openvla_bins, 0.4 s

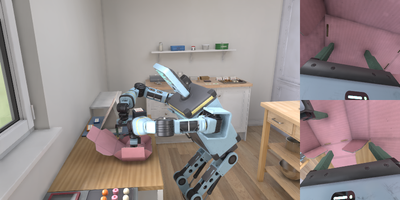R -177 255 1641, 8 96 27, -100 9 0, 110. L -105 363 1507, 1 96 27, -3 -27 96, 95. Base. Camera 1567, -3 -96 -27

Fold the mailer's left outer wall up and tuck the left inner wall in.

149 122 126 129 133 111 255 128 129 128 128 128 128 222 128 128 128
